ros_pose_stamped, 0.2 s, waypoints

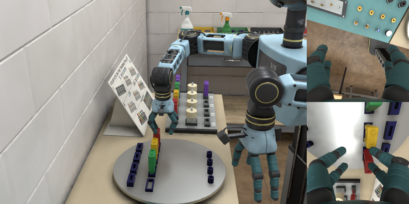R 451 -160 147, -1 -1 -100, 96 -26 -1, 43, tips 19 -30 131, 19 29 131, -19 30 131, -19 -30 131. L 359 443 338, 0 0 -100, 0 -100 0, 112, tips 19 66 131, 19 -66 131, -19 -66 131, -19 66 131. Base. Camera 688 1088 843, -14 -90 -42, -99 16 -2
right_pose: {position: {x: 0.4513, y: -0.1598, z: 0.1466}, orientation: {x: 0.794, y: 0.607, z: -0.009, w: 0.000}}
right_gripper: {position: 0.0430}
right_thumb: {thumb_x: 0.0190, thumb_y: -0.0299, thumb_z: 0.1314}
right_index: {index_x: 0.0186, index_y: 0.0293, index_z: 0.1307}
right_middle: {middle_x: -0.0186, middle_y: 0.0300, middle_z: 0.1310}
right_ring: {ring_x: -0.0186, ring_y: -0.0297, ring_z: 0.1307}
left_pose: {position: {x: 0.3589, y: 0.4428, z: 0.3378}, orientation: {x: -1.000, y: 0.000, z: 0.001, w: 0.000}}
left_gripper: {position: 0.1117}
left_thumb: {thumb_x: 0.0186, thumb_y: 0.0661, thumb_z: 0.1310}
left_index: {index_x: 0.0186, index_y: -0.0661, index_z: 0.1310}
left_middle: {middle_x: -0.0186, middle_y: -0.0661, middle_z: 0.1310}
left_ring: {ring_x: -0.0186, ring_y: 0.0661, ring_z: 0.1310}
base: {forward: 0.0000, left: 0.0000, turn_left: 0.000}

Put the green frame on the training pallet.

right_pose: {position: {x: 0.4941, y: -0.0894, z: 0.1431}, orientation: {x: 0.794, y: 0.607, z: -0.002, w: 0.001}}
right_gripper: {position: 0.0436}
right_index: {index_x: 0.0186, index_y: 0.0299, index_z: 0.1306}
right_middle: {middle_x: -0.0186, middle_y: 0.0304, middle_z: 0.1310}
right_ring: {ring_x: -0.0186, ring_y: -0.0303, ring_z: 0.1306}
left_pose: {position: {x: 0.3588, y: 0.4429, z: 0.3378}, orientation: {x: -1.000, y: 0.000, z: 0.002, w: -0.001}}
